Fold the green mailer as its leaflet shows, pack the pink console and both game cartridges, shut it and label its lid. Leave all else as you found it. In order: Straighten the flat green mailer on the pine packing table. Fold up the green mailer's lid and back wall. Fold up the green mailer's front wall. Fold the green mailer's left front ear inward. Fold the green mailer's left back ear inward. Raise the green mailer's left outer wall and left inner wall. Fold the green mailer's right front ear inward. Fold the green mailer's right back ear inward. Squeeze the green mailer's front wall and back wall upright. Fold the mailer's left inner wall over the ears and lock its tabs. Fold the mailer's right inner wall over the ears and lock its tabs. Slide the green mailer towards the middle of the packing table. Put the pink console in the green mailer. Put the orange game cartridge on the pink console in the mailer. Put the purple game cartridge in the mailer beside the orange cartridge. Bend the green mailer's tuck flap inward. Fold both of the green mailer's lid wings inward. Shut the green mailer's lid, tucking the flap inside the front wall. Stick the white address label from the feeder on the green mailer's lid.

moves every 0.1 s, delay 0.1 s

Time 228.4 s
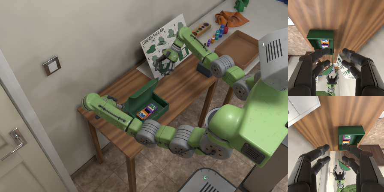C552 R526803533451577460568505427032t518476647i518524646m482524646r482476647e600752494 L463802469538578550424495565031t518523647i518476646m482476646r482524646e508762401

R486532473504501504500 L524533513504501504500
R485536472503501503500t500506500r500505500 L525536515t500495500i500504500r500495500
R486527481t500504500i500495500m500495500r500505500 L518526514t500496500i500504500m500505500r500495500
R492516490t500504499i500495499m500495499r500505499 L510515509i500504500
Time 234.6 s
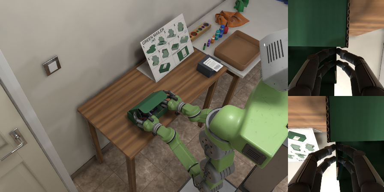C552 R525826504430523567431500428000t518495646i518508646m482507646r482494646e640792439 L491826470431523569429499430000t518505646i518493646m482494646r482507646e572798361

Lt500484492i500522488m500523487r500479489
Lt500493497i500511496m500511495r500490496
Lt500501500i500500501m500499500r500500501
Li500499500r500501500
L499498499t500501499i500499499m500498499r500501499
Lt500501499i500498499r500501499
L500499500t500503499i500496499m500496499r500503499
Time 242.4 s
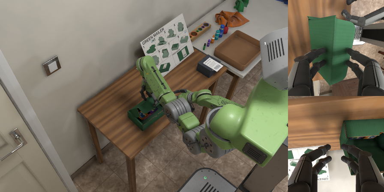C552 R544825501444567549429492430026t518479647i518521647m482522646r482480647e647780435 L511810484515598485570479431053t519535646i518465647m482465647r482535646e538752425

R498503506482497495500 L500501499501500501500
R498503507482497495500 L501501498503500503500
R498503507482497496500 L501502498503500504500
R496504507483496499500 L501502498503500503500
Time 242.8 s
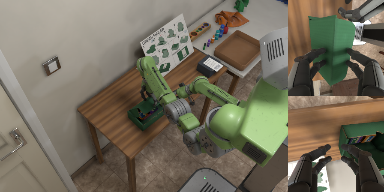C552 R543827503449581527431479431026t518479647i518521647m482522646r482480647e637778440 L511810484513598487570482431053t519535646i518465647m482465647r482535646e539754424

R493505508484495504500 L501503499503500503500r500499501
R491506509484494508500 L500503499503500503500
R489507509486493510500 L500503499503500503500
R487507508488493512500 L501502499504500503500r500499500
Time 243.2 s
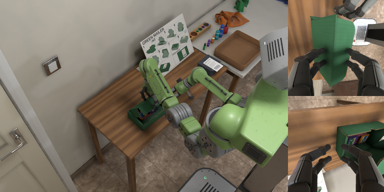C552 R540829506444583503437460433026t518479647i518521647m482522646r482480647e628777448 L511811484508599491571488431053t519535646i518465647m482465647r482535647e541757421

R485507507489492513500 L501503499504500504500t500500501
R485507506491492513500 L501503498503500503500
R490507504495495508500 L500502498502500502500
R497507501498499503500 L500502499
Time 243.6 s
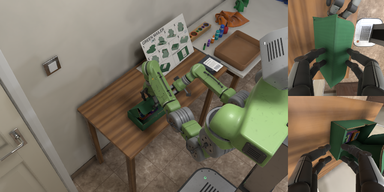C552 R534832509431570482454439435026t518479647i518521647m482522646r482480647e622778458 L511812484504600496571494430053t519535647i518465647m482465647r482535647e543761418

R500504498 L500506499504500504500
L501512498508500508500r500500499
R500502497 L502517497509500510500t499500500
Ri500499500 L502518497510500510500t499499499
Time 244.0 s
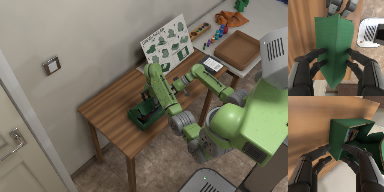C552 R533834510429568480457436436027t518479647i518522646m482522646r482480647e621779460 L511815485498600502571503430054t519535647i518465647m482465647r482534647e545766415

L502518497511500511500r500501500
L502517496510500510500
Ri500498501 L501511496506500507500t501499500
Lt501498500
